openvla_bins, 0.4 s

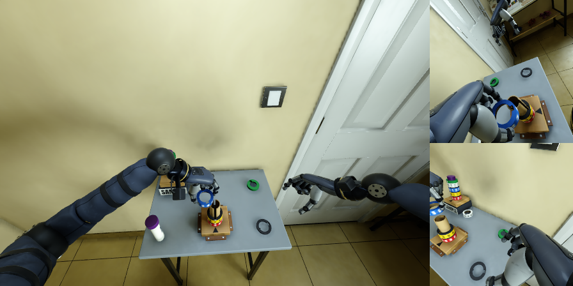R 266 186 554, -48 75 46, -26 -62 74, 51, tips 15 2 124, 15 91 126, 6 44 75, -10 41 66, -22 39 59. L -34 185 568, 3 80 60, -91 26 -31, 35, tips 15 -12 124, 15 -81 126, 6 -45 63, -10 -43 56, -22 -41 51. Base. Camera 685, 0 -77 -64

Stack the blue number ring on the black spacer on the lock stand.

128 128 128 128 128 128 133 128 128 128 128 128 128 128 128 128 128 128 128 128 128 128 149 133 124 130 170 164 54 128 128 128 128 128 128 128 128 128 128 128 128 128 128 128 128 128 128
